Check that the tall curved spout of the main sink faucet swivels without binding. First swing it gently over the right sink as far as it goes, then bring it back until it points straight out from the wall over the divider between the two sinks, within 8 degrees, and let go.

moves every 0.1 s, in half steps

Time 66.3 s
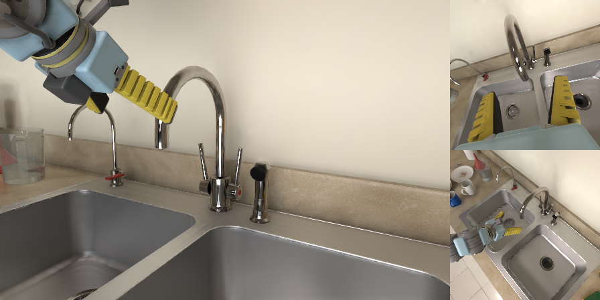C511 R469510367531556577591506459092e402505312

R500500500
hold
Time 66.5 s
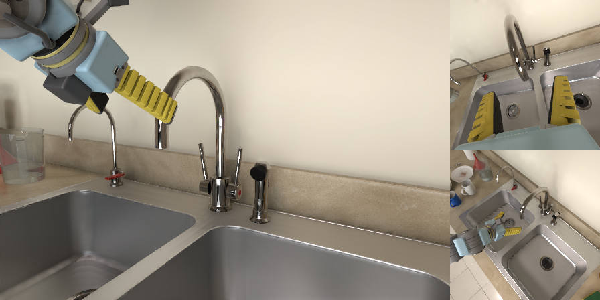C511 R469510367531556577591506459092e402505312

hold
hold
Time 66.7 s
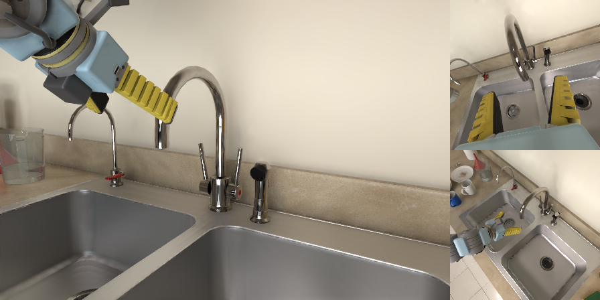C511 R469510367531556577591506459092e402505312

hold
hold
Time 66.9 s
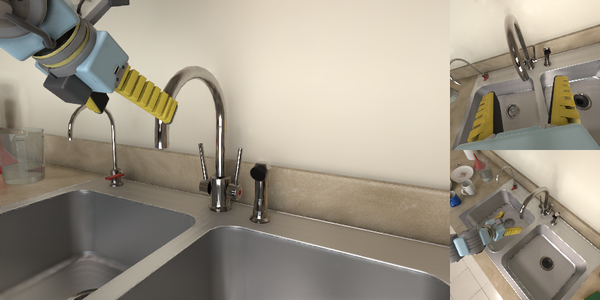C511 R469510367531556577591506459092e402505312

hold
hold
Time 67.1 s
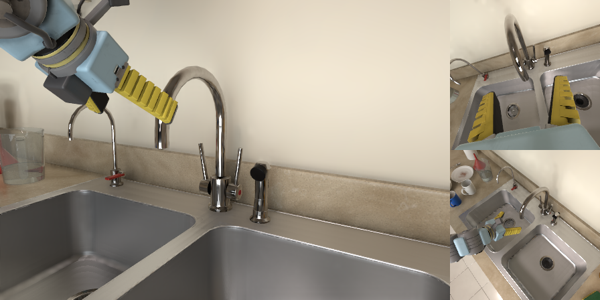C511 R469510367531556577591506459092e402505312

hold
hold
